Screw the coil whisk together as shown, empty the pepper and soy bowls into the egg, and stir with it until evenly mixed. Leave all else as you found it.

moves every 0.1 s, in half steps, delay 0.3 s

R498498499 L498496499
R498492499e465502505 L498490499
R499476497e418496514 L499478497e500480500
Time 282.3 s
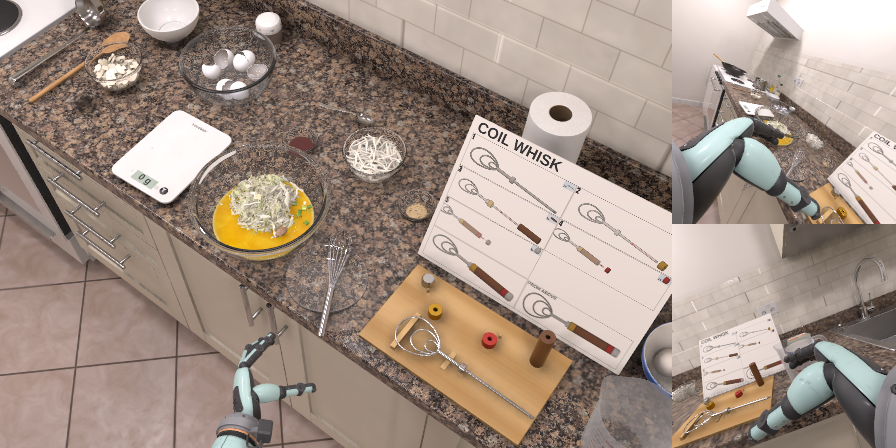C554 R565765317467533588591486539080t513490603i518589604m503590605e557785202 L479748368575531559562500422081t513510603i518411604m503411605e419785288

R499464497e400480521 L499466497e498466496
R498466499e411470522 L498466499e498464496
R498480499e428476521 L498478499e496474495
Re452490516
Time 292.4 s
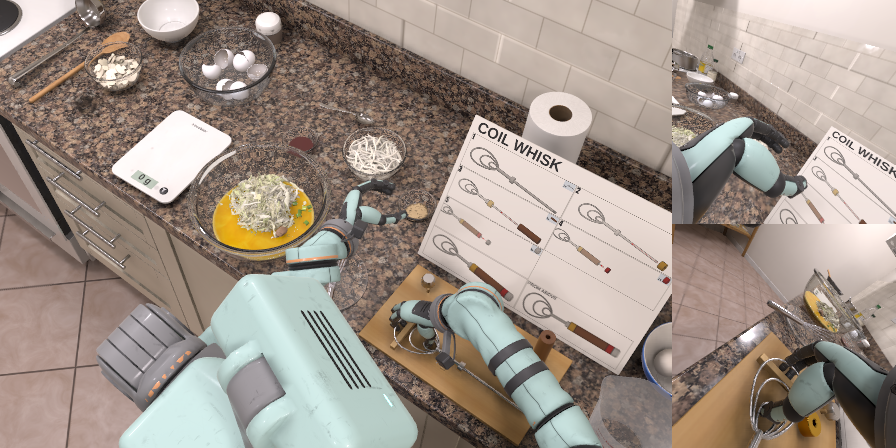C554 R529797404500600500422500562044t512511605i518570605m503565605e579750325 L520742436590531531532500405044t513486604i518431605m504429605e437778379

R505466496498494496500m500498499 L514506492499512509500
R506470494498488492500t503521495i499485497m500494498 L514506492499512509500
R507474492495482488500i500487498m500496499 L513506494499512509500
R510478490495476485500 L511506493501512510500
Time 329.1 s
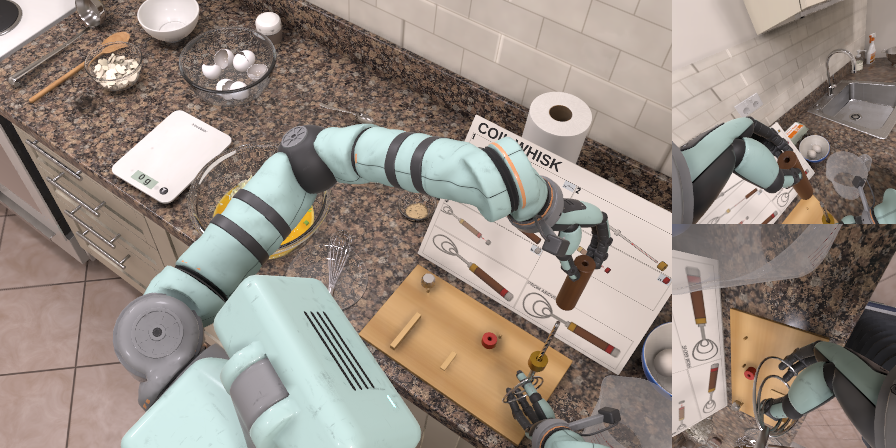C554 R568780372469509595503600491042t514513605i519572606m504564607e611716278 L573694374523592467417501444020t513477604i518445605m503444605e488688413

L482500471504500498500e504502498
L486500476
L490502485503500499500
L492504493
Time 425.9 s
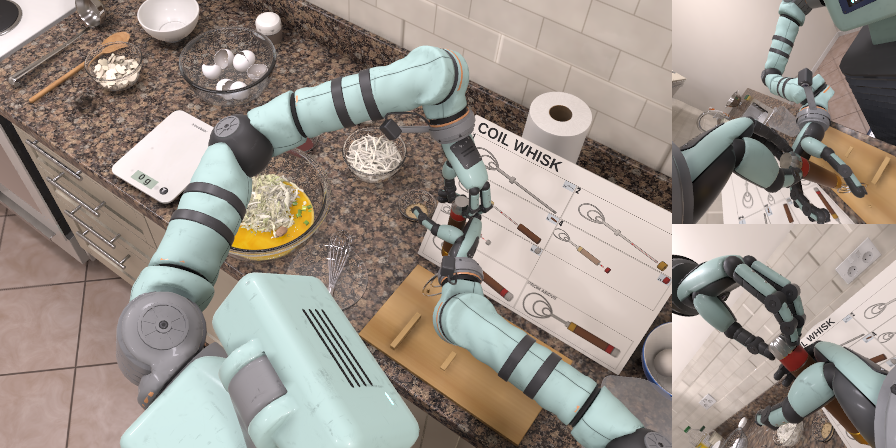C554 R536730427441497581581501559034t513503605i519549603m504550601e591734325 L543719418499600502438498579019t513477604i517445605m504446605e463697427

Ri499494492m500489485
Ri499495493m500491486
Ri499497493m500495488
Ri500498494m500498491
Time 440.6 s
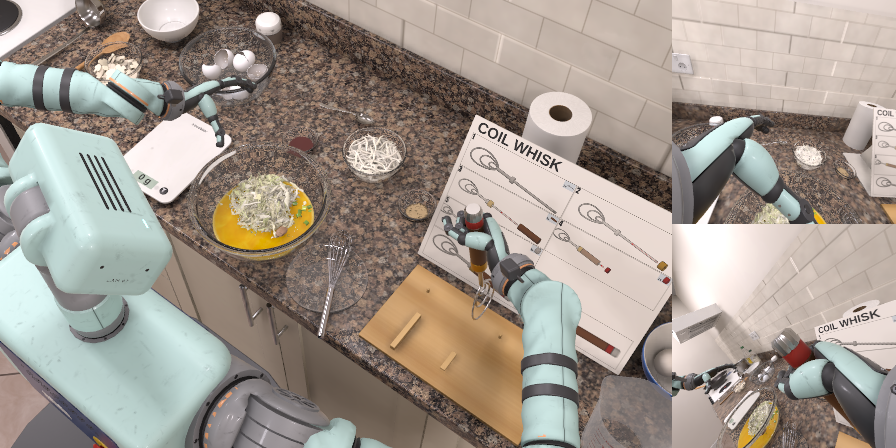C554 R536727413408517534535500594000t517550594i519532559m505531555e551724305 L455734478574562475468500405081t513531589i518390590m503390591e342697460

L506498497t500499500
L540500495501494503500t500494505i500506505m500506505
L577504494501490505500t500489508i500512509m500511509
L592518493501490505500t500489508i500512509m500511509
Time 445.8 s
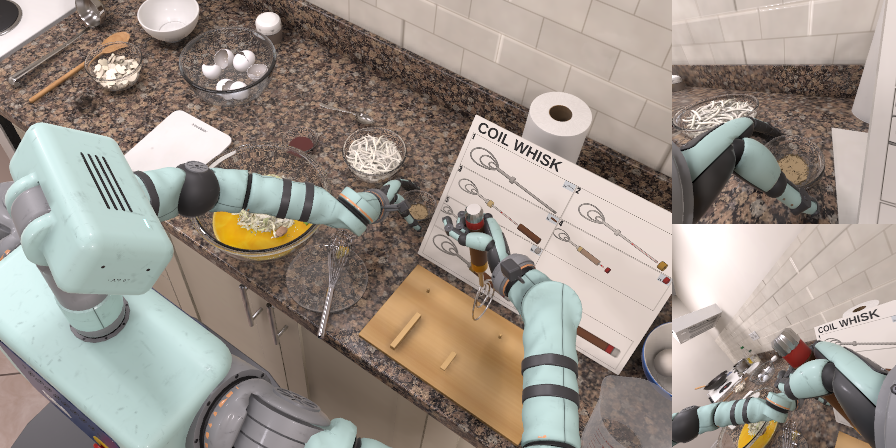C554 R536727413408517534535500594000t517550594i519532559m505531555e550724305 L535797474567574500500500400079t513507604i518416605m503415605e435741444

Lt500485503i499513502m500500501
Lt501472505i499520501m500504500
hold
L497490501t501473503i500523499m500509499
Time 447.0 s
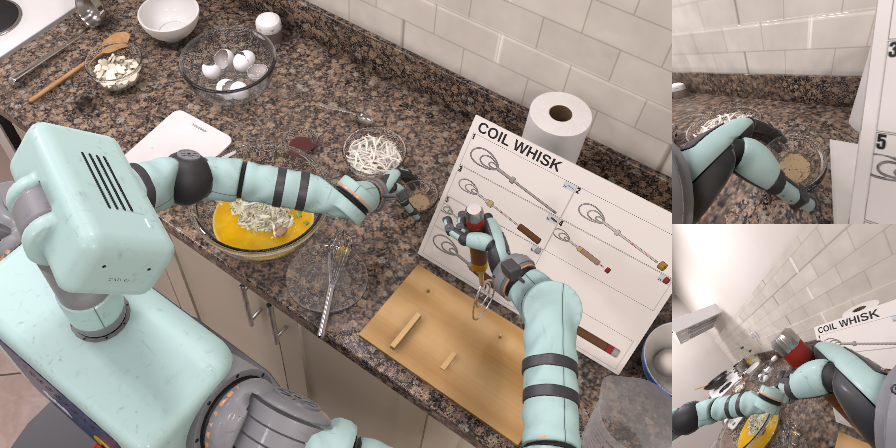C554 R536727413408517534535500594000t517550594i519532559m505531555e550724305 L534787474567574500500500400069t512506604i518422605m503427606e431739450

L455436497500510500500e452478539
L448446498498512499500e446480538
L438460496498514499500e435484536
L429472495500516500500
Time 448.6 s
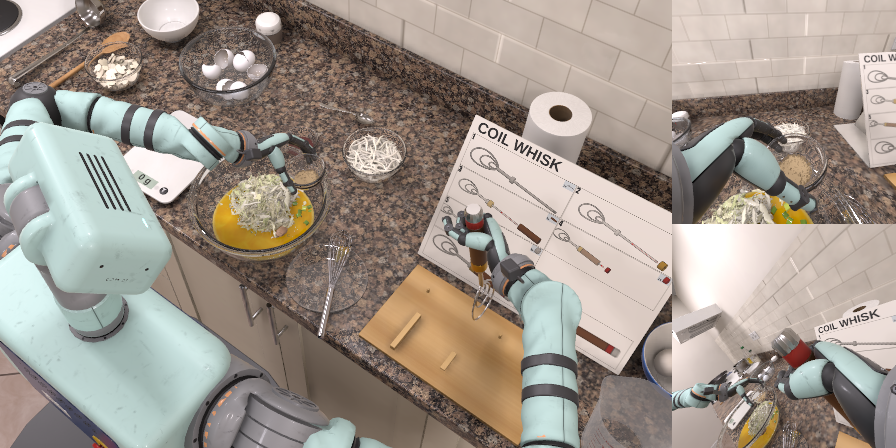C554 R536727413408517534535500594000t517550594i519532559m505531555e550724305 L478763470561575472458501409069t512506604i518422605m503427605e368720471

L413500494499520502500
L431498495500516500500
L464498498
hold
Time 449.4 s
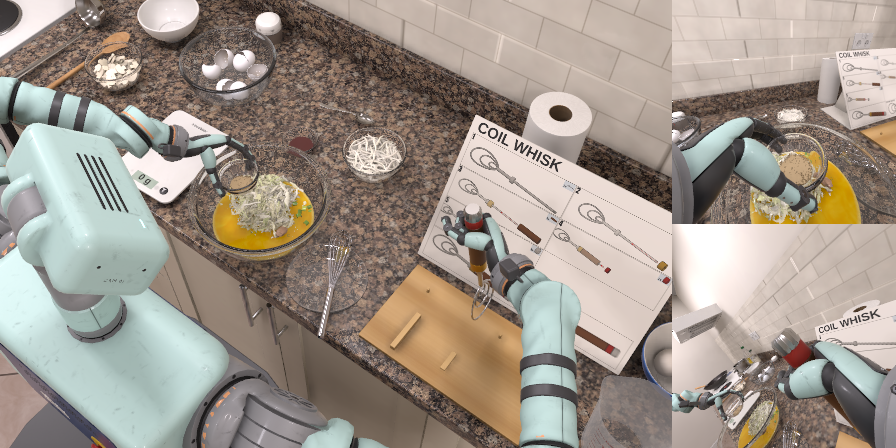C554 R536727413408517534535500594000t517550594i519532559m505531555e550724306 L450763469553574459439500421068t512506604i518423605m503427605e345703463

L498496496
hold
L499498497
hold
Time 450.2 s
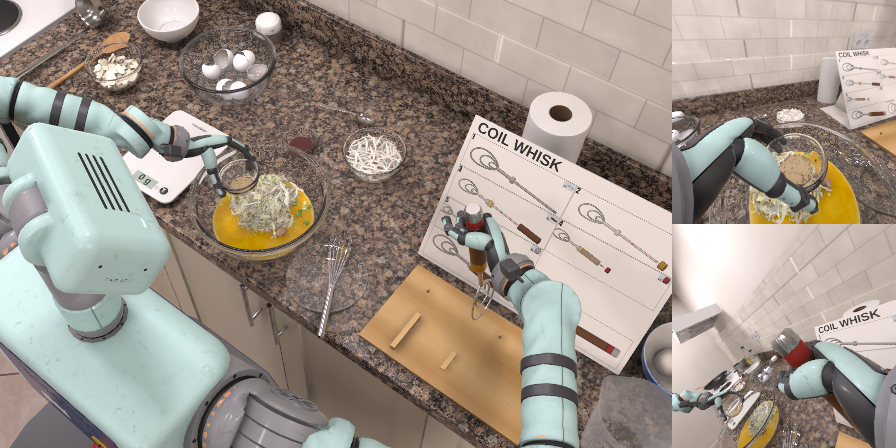C554 R536727413408517534535500594000t517550594i519532559m505531555e550724305 L451763469553574459439500421068t513506604i517424605m503428605e345703463

Le491524495
L498496499501502505500e498516499
L495496497509508521500
L495496493514514536500
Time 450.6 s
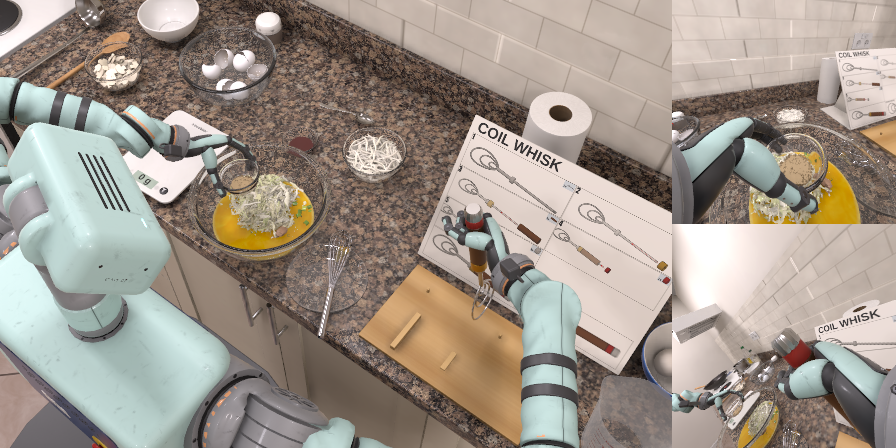C554 R536727413408517534535500594000t517550594i519532559m505531555e550724305 L451763469553574459439500421068t513506604i517424605m503428605e344704463

L495492488516516544500
L495492485518516545500t501476503m500504500
L496494484520516544500
L497496485521516543500
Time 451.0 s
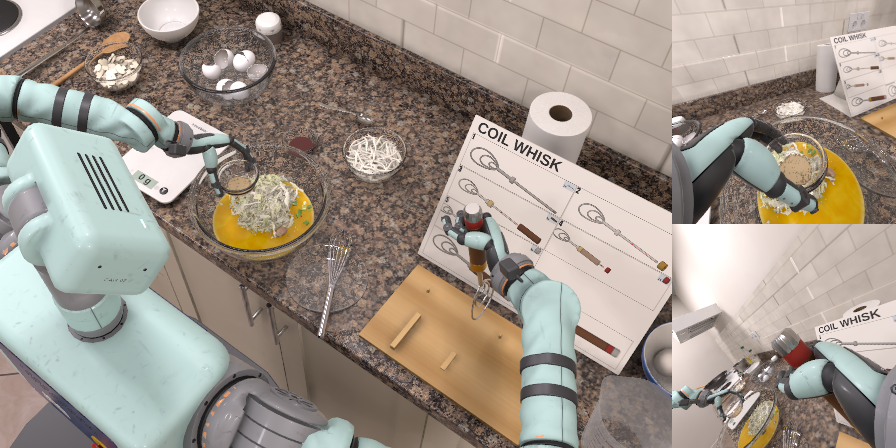C554 R536727413408517534535500594000t517550594i519532559m505531555e550724305 L450763468543581461436496423068t513506604i517424605m503428605e347703464

L500496484523516541500
L501498482524516542500
L503500479525516540500
L505498480525516540500t501477503
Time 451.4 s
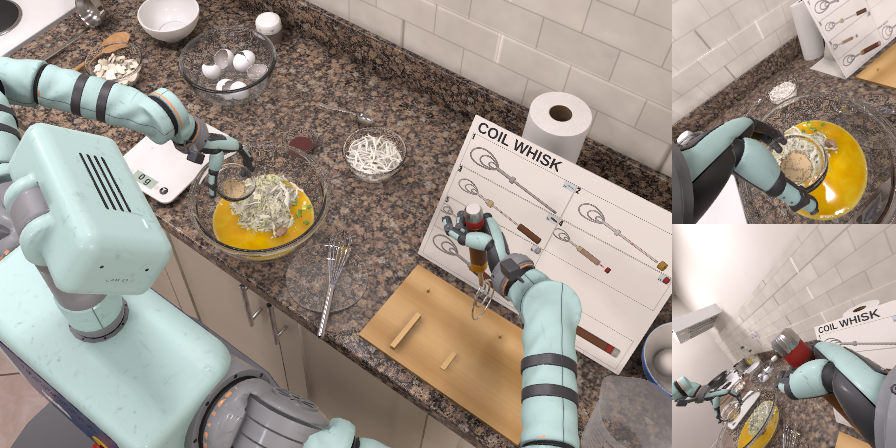C554 R536727413408517534535500594000t517550594i519532559m505531555e550724305 L448763466504596472430483431069t513507604i517424605m503428606e357700469

L508494482528514539500
L512492484531514539500
L513490486532516537500
L514490487532516537500
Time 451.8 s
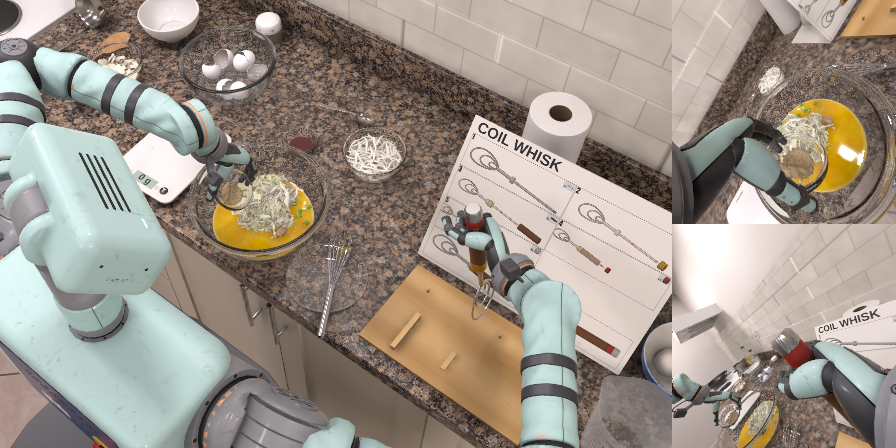C554 R536727413408517534535500594000t517550594i519532559m505531555e550724305 L448763462472596491428473436069t513507604i517424605m503428606e373699474

L515492486531516534500
L515494486532516533500
L514496485535516532500
L513496482535516532500
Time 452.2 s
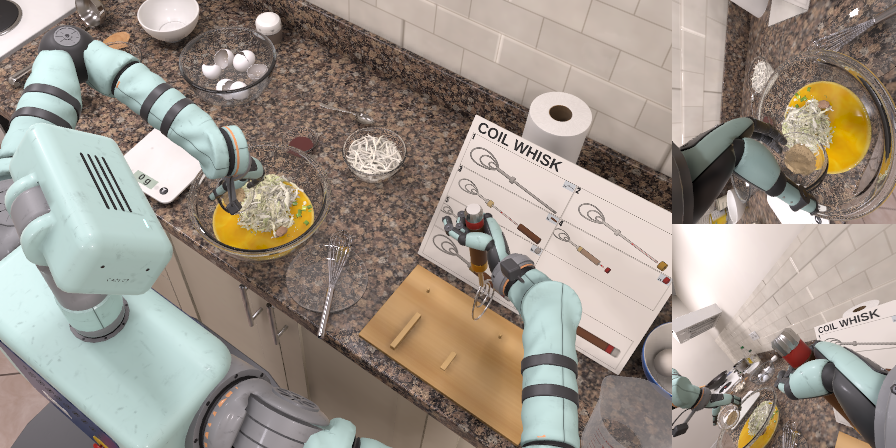C554 R536727413408517534535500594000t517550594i519532559m505531555e550724305 L450762460447583517429467437069t513507604i517424605m503428606e395694474

L511498481536514530500
L508500482538514529500
L507502481538516529500
L507504481537516528500e589504427
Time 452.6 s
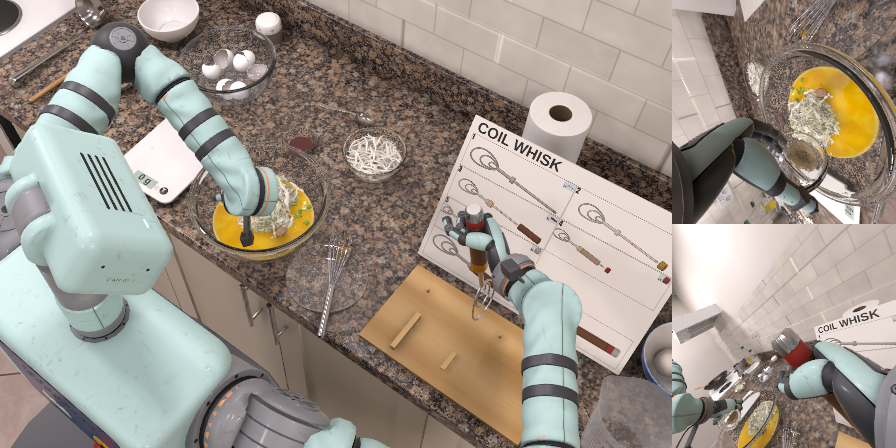C554 R536727413408517534535500594000t517550594i519532559m505531555e550724305 L452761459433563540430466437069t513507604i517424605m503428606e418687467

L506506482536516526500e580512422
L503508483539516525500e577516411
L501512482540516523500e571528405
L502506485536514518500e552534426
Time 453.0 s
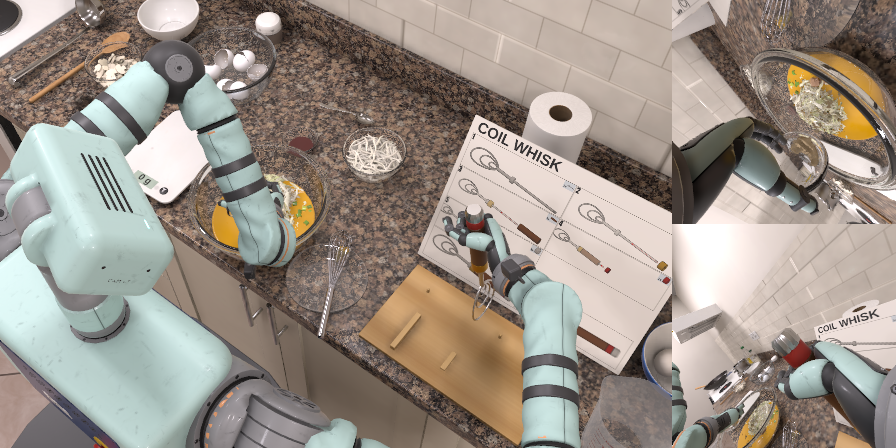C554 R536727413408517534535500594000t517550594i519532559m505531555e550724305 L455760455428527564430469436068t513507604i517424605m503428606e440685451

L499504490520508509500
hold
Lt500477503i500519500
hold
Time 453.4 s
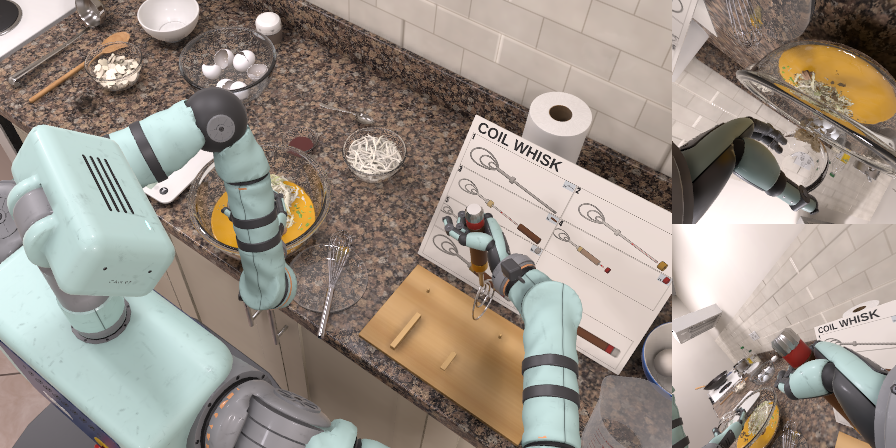C554 R536727413408517534535500594000t517550594i519532559m505531555e550724306 L457761452435494575428476435068t513507604i517424605m503429606e455690432

Lt501472503m500505499
hold
hold
hold
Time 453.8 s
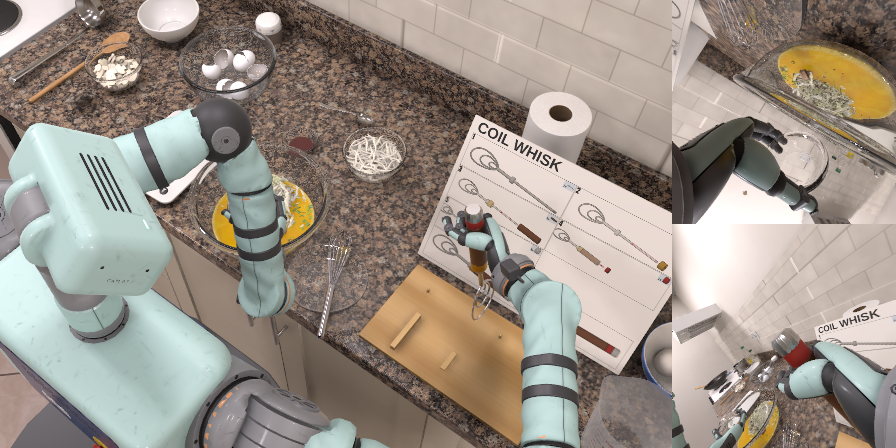C554 R536727413408517534535500594000t517550594i519532559m505531555e550724306 L456762452436492576427476436068t512507604i518424605m503428606e455691431

hold
hold
hold
hold
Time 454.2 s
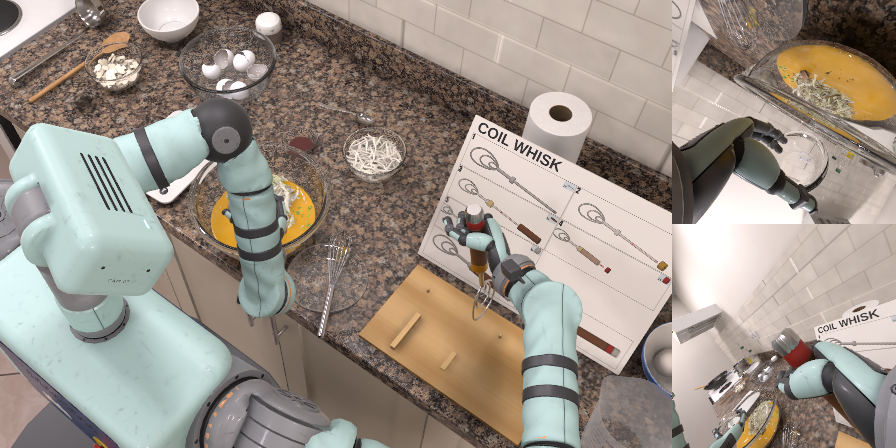C554 R536727413408517534535500594000t517550594i519532559m505531555e550724305 L457762452436492576427476436068t512506604i518423605m503428605e455691431

hold
hold
hold
hold
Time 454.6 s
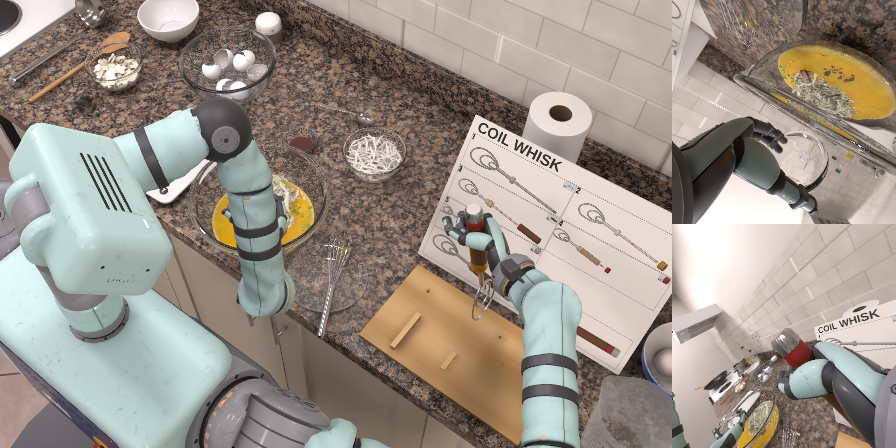C554 R536727413408517534535500594000t517550594i519532559m505531555e550724306 L457762452436492576427476436068t512506604i518423605m503428605e455691431

hold
hold
hold
hold
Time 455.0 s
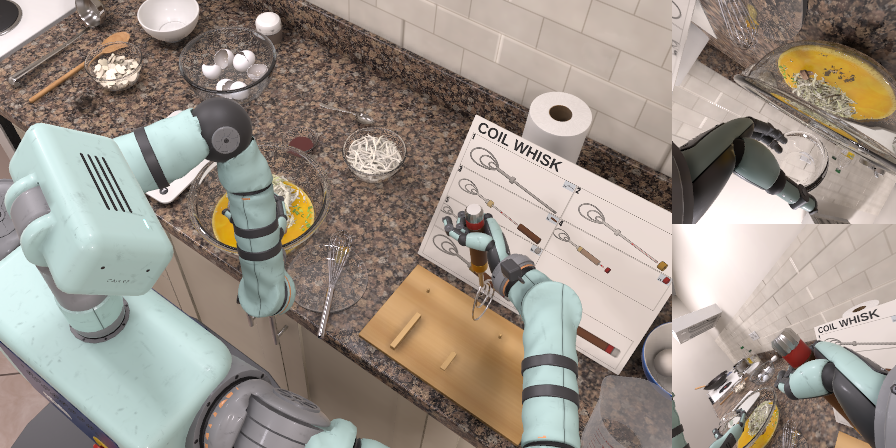C554 R536727413408517534535500594000t517550594i519532559m505531555e550724306 L457762452436492576427476436068t512506604i518423605m503428605e455691431

hold
hold
L493490508477490489500
L490482517456482477500
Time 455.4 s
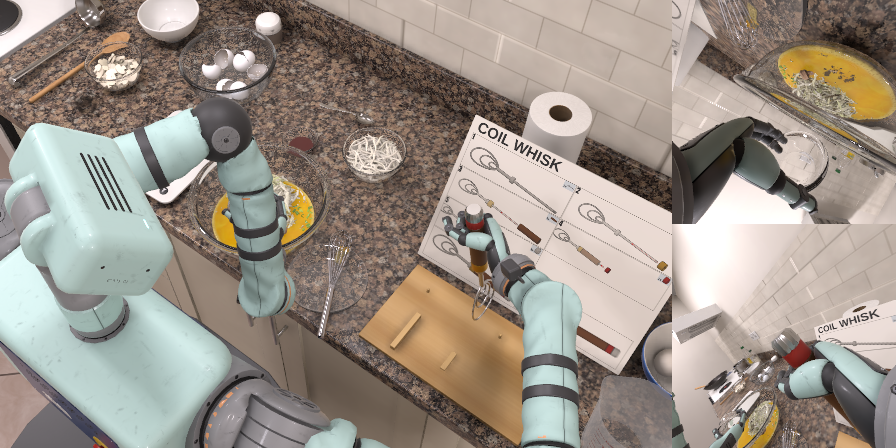C554 R536727413408517534535500594000t517550594i519532559m505531555e550724306 L457762452436492576427476436068t512506604i518423605m503428605e455691431

L489482523451480469500e404476622
L486486524450480466500e392498613
L482488522451480465500e383510601
L482488522454480464500e378522586
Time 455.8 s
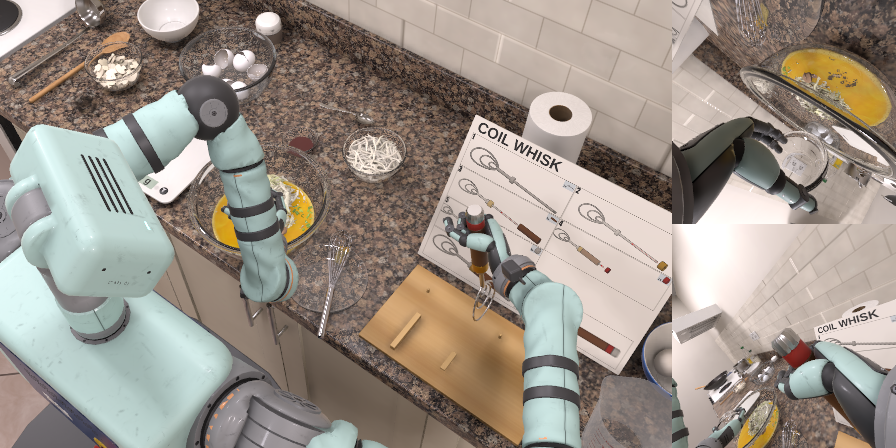C554 R536727413408517534535500594000t517550594i519532559m505531555e550724306 L456761452432505573429472435068t512506605i518423605m503428605e448687442

L482492519455480462500e374534573
L480496518456478460500e373538556
L477498519460478458500e371540543
L474502517461480456500
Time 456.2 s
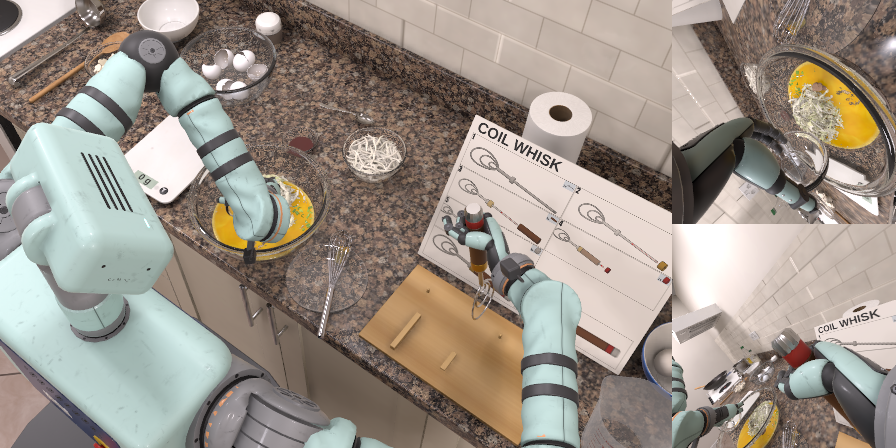C554 R536727413408517534535500594000t517550594i519532559m505531555e550724305 L453760457430552549431465437068t512506605i518423605m503428605e423689465

L475506515462480455500
L477504516463480453500
L483502518465480452500
L498496520470478452500
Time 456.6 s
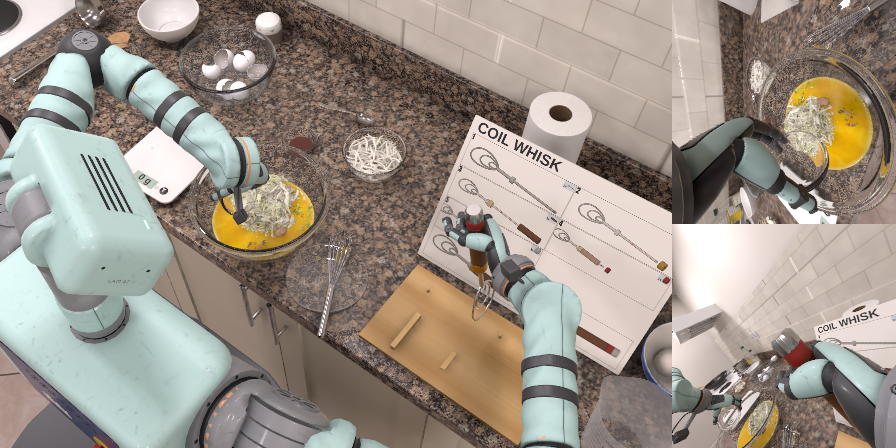C554 R536728413408517534535500594000t517550594i519532559m505531555e550725305 L450762460446582517430467437068t512506605i518423605m503428605e395697475

L535484516481468454500
L571474513491458456500
L588472512496454459500
L592474509496452459500
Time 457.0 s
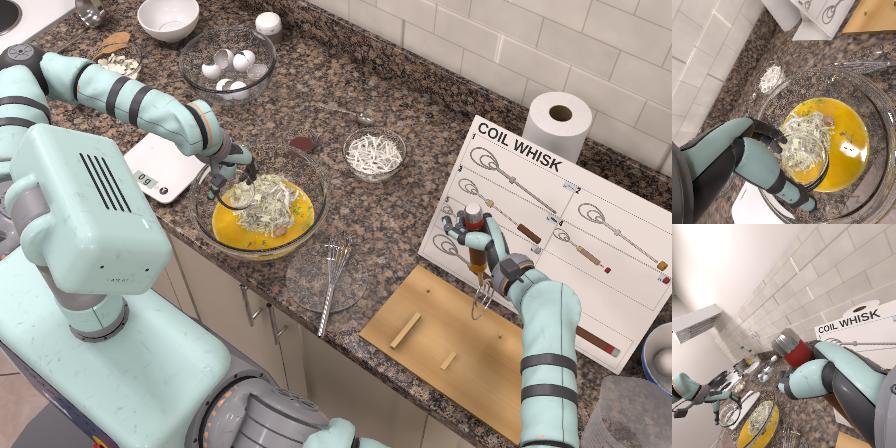C554 R536727413408517534535500594000t517550594i519532559m505531555e550725305 L449763463478597487430475433068t512506605i518423605m503428605e370703474

L590482508497456461500
L587494509499464467500
L586506508498470471500
L587518506500474477500
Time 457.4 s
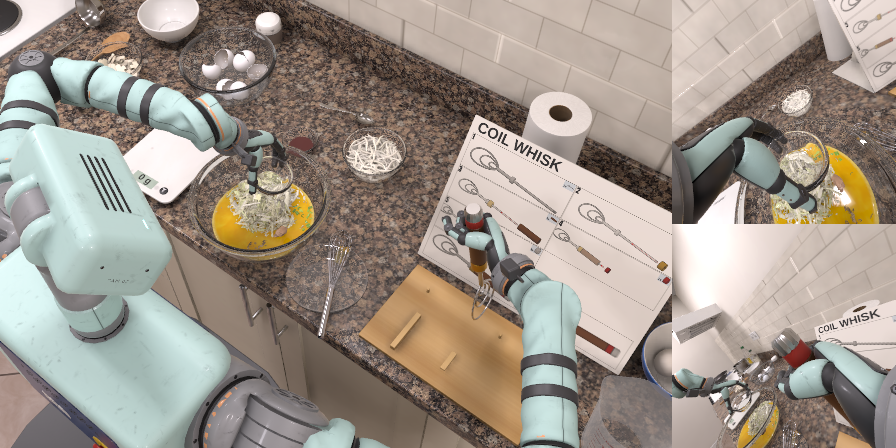C554 R536727413408517534535500594000t517550594i519532559m505531555e550725306 L468757466515597481451491414068t512506605i518423605m503428605e377707475

L588532507501480482500
L590542508501486487500
L590550508500490488500
L588554507501490491500
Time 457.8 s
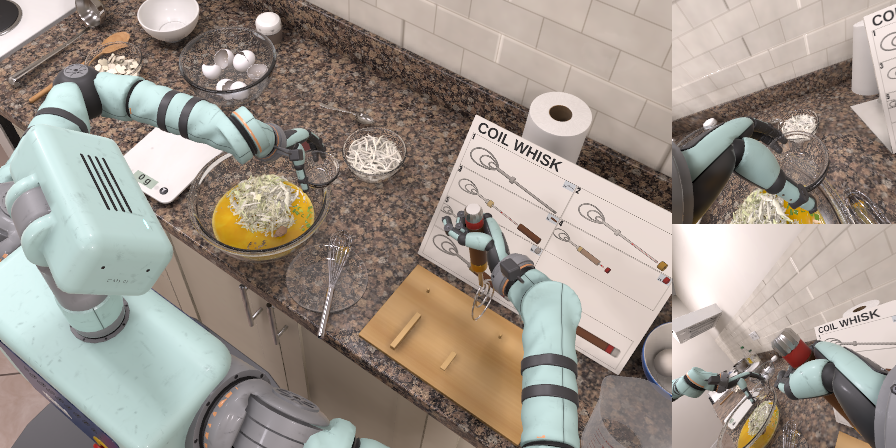C554 R536727413408517534535500594000t517550594i519532559m505531555e550725305 L488759469538591486471497404067t512505605i518423605m503428605e393716474

L587554506501492491500
L586554508501492491500e584528452
L586554508501492491500e586522444
L579552507502494492500e583520437
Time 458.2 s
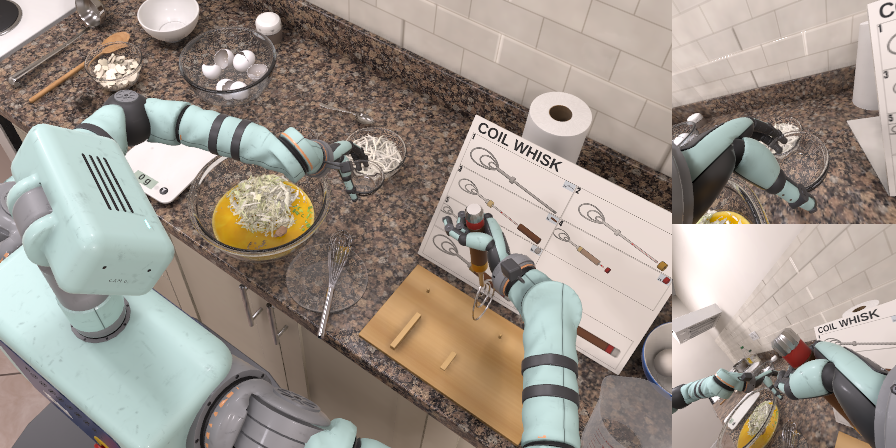C554 R536727413408517534535500594000t517550594i519532559m505531555e550724305 L506768471545589489479498402067t512505605i518423605m503428605e411726468

L556554503501494494500
L536550502
L513546501
L501540498
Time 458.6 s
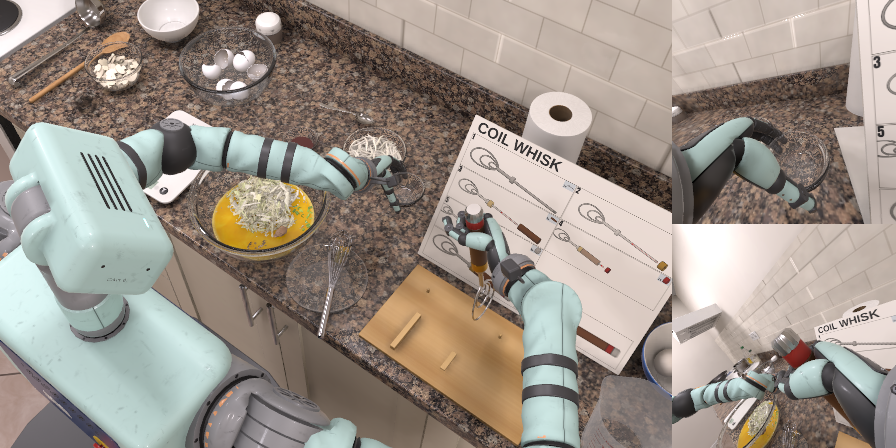C554 R536727413408517534535500594000t517550594i519532559m505531555e550724305 L528783474550586491485499401067t512505605i518423605m503428605e428731457

L498530496
L497516498
L497506498
hold
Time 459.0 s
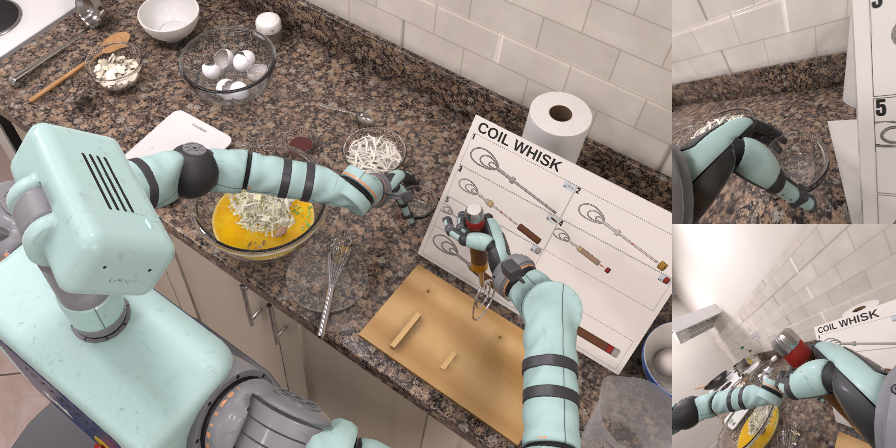C554 R536727413408517534535500594000t517550594i519532559m505531555e550724305 L533792474552585492487499401067t512505605i518423605m503428605e435736448

hold
hold
hold
hold
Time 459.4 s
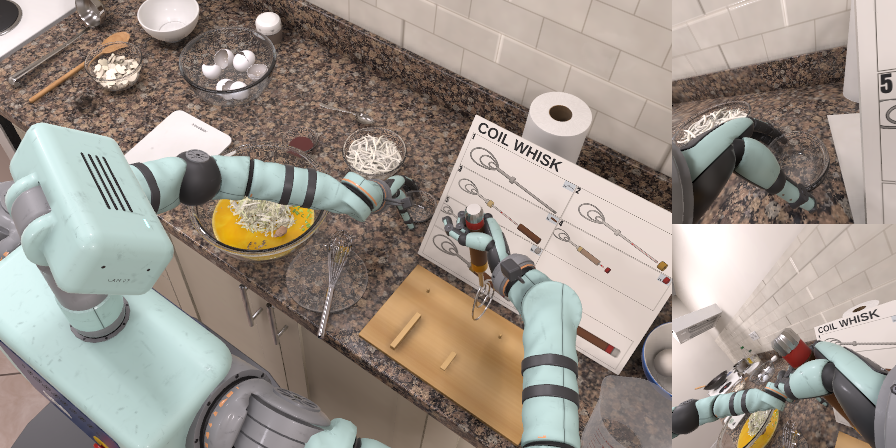C554 R536727413408517534535500594000t517550594i519532559m505531555e550724305 L533796474552585492487499401067t512505605i518423605m503428605e436737447

L495496501
hold
hold
hold
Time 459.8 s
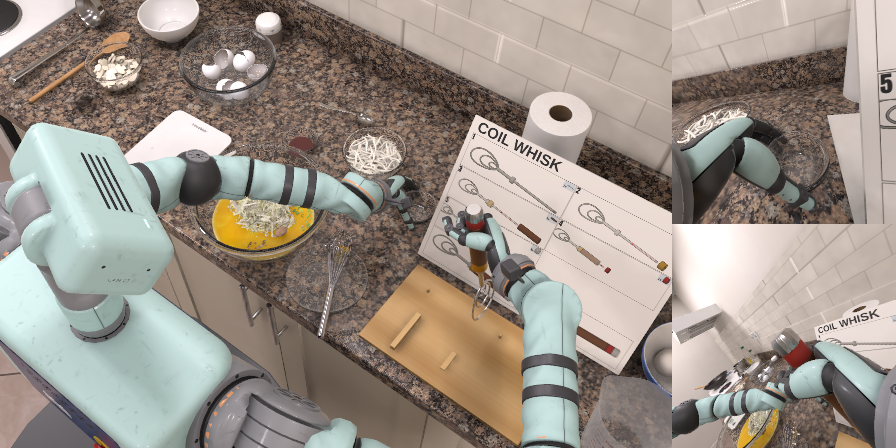C554 R536727413408517534535500594000t517550594i519532559m505531555e550724305 L533796474552585492487499401067t512505605i518423605m503428605e436737447

Lt501487502i499510500m500503499
Lt499500500i500500501m500501500
Lt500501499i500499500m500499500
Lt500501499i500499500m500498500
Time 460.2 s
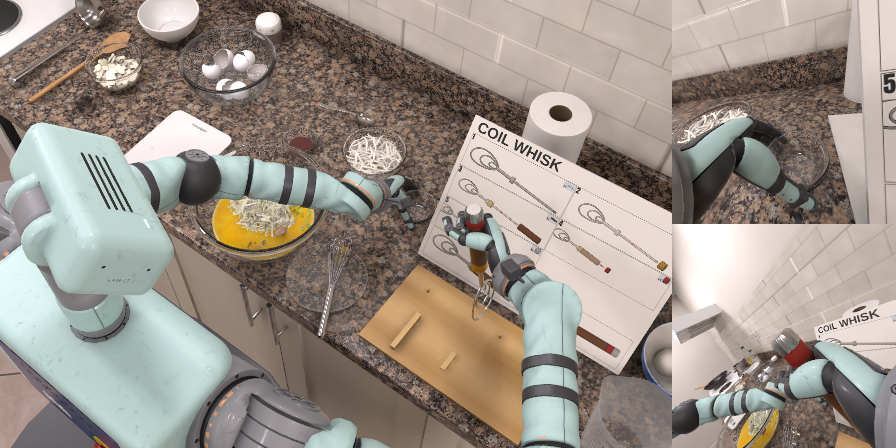C554 R536727413408517534535500594000t517550594i519532559m505531555e550724305 L533796474552585492487499401067t512505605i518423605m503428605e436737447

Lt500501499i500499500m500497500
Lt500502499i500498500m500497500
Lt501510495i500488498m500487500
Lt500514493i500485496m500480498
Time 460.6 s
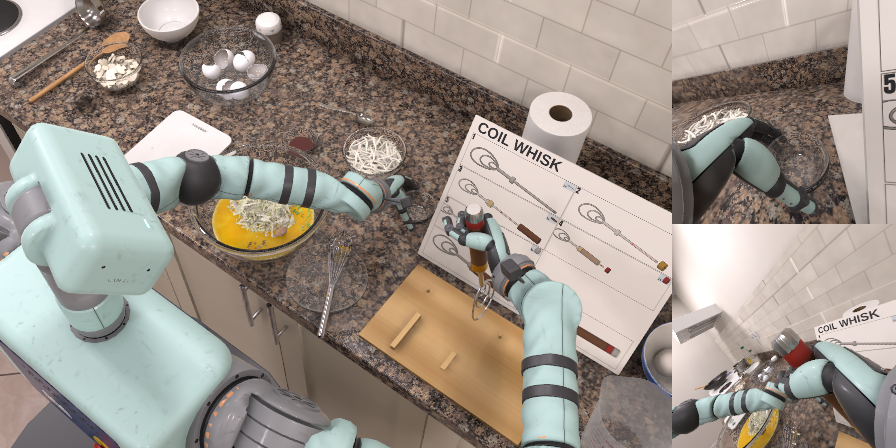C554 R536727413408517534535500594000t517550594i519532559m505531555e550724305 L533796474552585492487499401071t511508604i518420605m503427605e436737447

Lt498511494i500488496m501482497
Lt501505498i500495498
L494482499t503499500
L491458499t503497502
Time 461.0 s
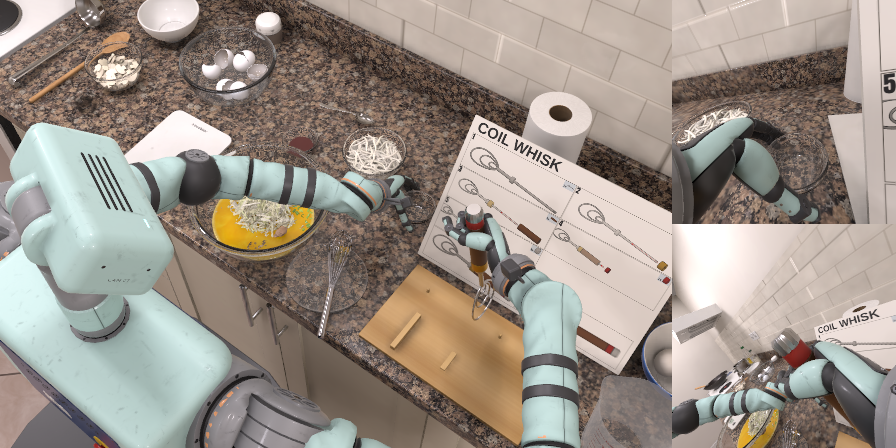C554 R536727413408517534535500594000t517550594i519532559m505531555e550724305 L533796474552585492487499401081t512516600i518410603m503416606e436737447

L487442502t501496502e485476530
L484436504501502498500t500496502e480470535
L479428509499504497500t501498502
L472420516498504496500t499499501
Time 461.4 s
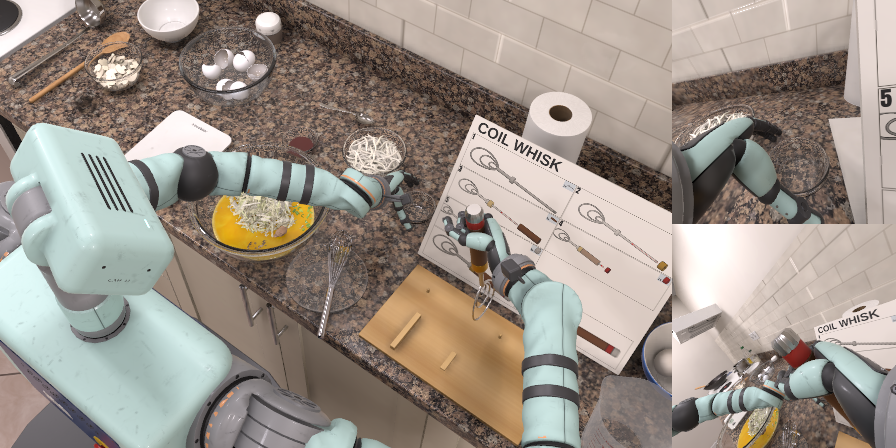C554 R536727413408517534535500594000t517550594i519532559m505531555e550724305 L533792474552585493487499401081t514519598i518405601m504405603e434736449

L463422525497506494500
L453432533498510492500t499499500
L441450542496514491500e429474547
L429470551494516490500e415480543
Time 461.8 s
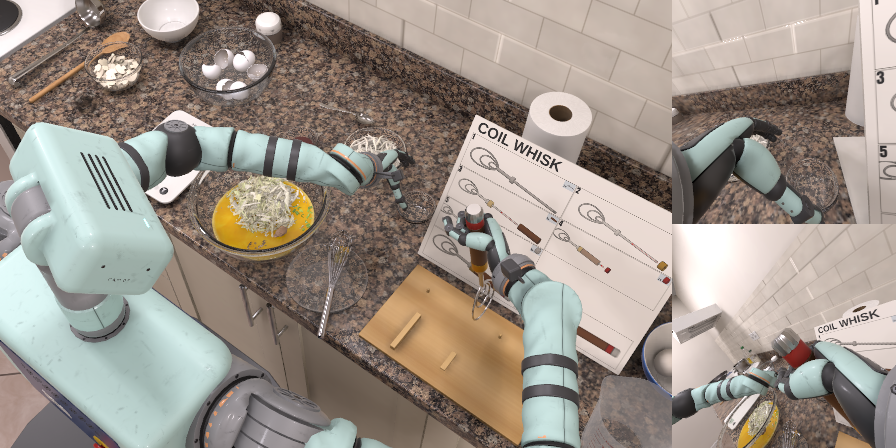C554 R536727413408517534535500594000t517550594i519532559m505531555e550724305 L529779476553584492485500401081t514516600i518405601m504405603e427729458

L422486559494516487500e408490535
L418494561495518485500e406490526
L415498562495518485500
L415500562494518487500
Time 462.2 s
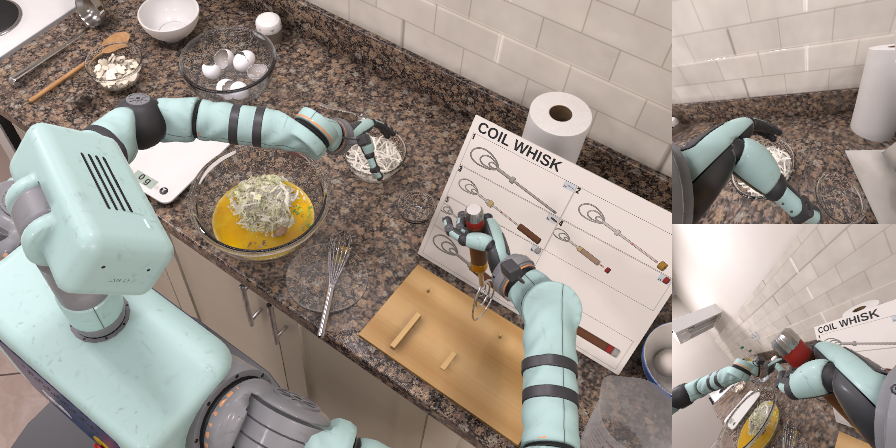C554 R536727413408517534535500594000t517550594i519532559m505531555e550724305 L517767485558580484476499403081t513516601i518405601m504405603e411724468

L417502558494518487500
L424500555494518487500
L426500556495514488500e457484503
L426504559498512487500e456542488
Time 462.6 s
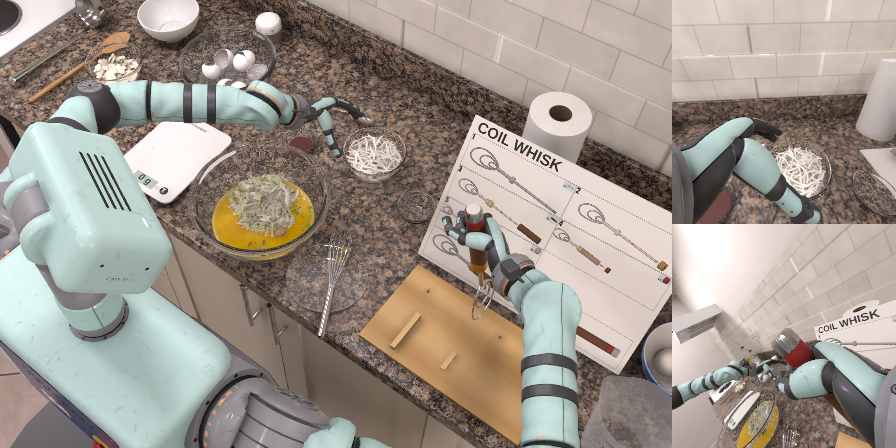C554 R536727413408517534535500594000t517550594i519532559m505531555e550724305 L499766499563573473463498407081t513516601i518405601m504405603e391721473

L429518554498516487500e467584476
L434540545495516488500
L448562534496512491500
L468570519500506493500
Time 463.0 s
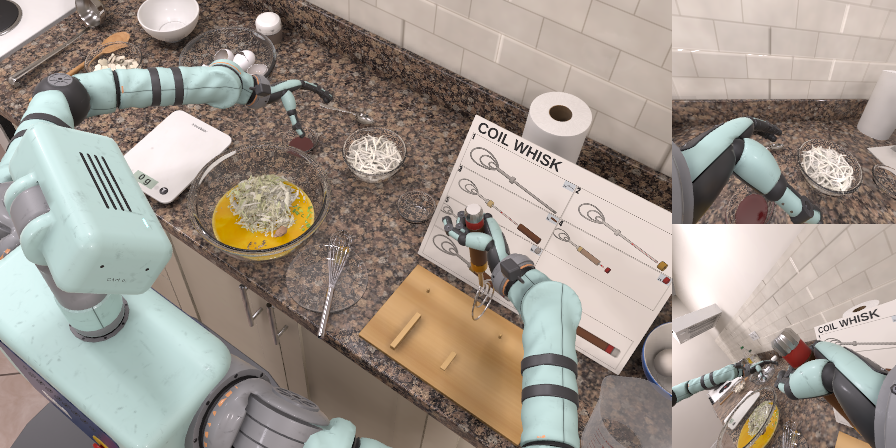C554 R536727413408517534535500594000t517550594i519532559m505531555e550724305 L484767511566566464453499412081t513516601i518405601m504405603e380721473

L487562506500502496500
L497534498
hold
hold
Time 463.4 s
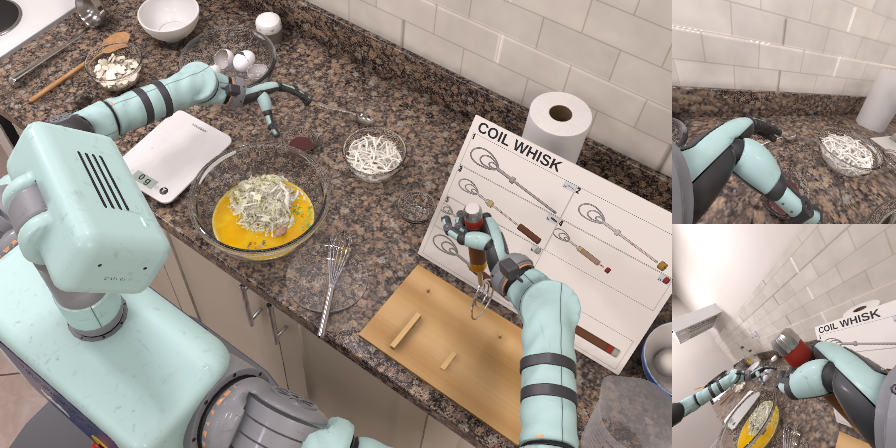C554 R536727413408517534535500594000t517550594i519532559m505531555e550724305 L472779519567560456445500417081t513516601i518405601m504405603e381738467

hold
hold
hold
L501498498
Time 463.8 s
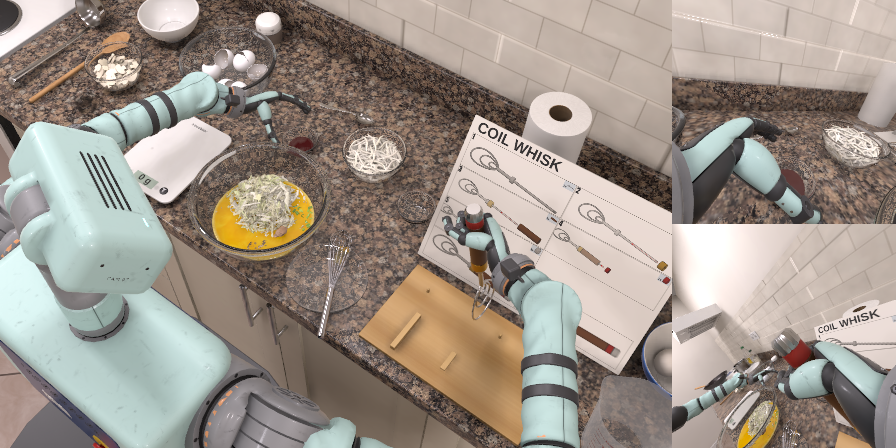C554 R536727413408517534535500594000t517550594i519532559m505531555e550724305 L472784519567560456445501417081t513516601i518405601m504405603e383741466

hold
L499496497
hold
hold
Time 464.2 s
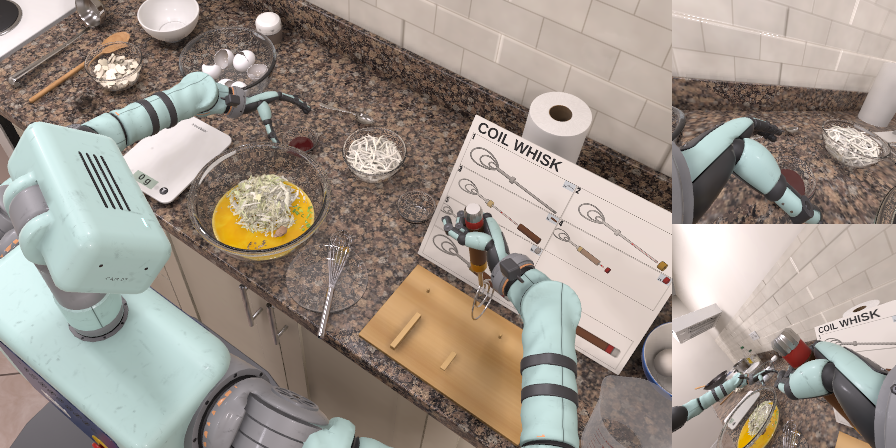C554 R536727413408517534535500594000t517550594i519532559m505531555e550724305 L472784520567560456445501417081t513516601i518405601m504405603e383741466

L501510503499502502500
L503526506
L503528502
L504526498
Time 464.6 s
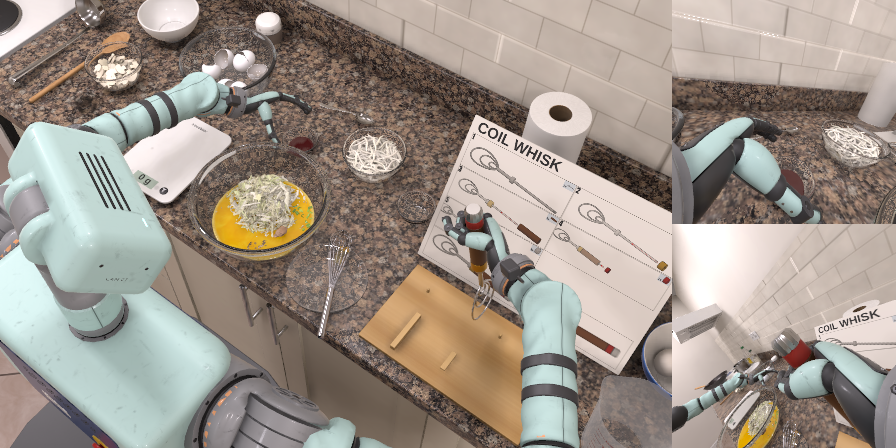C554 R536727413408517534535500594000t517550594i519532559m505531555e550724305 L473784519567560456445501417081t513516601i518405601m504405603e383741466

L503524495
L503522495
L503522495
L503522495
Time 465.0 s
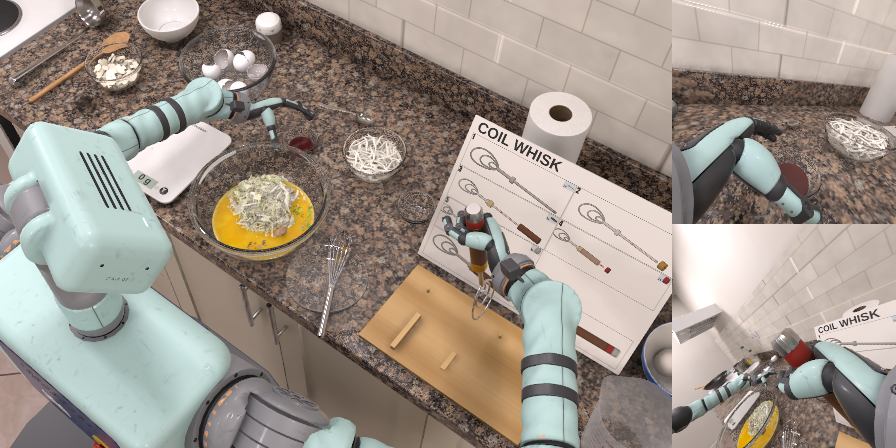C554 R536727413408517534535500594000t517550594i519532559m505531555e550724305 L474790520566560455444500417081t513516601i518405601m504405603e390744464

L500512496
hold
hold
hold
